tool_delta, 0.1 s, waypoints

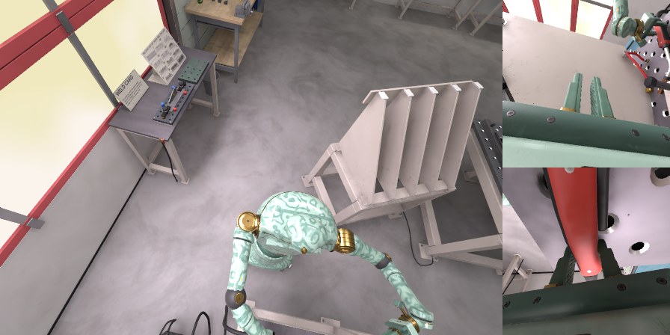R 143 1335 -246, -29 95 8, -9 6 -99, 34. L 602 1004 -203, -93 -1 -36, -1 100 1, 14. Base. Camera 1351, 7 87 48, 100 -8 0

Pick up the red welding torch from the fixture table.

R500500500500500499467 L501500500 B500500500
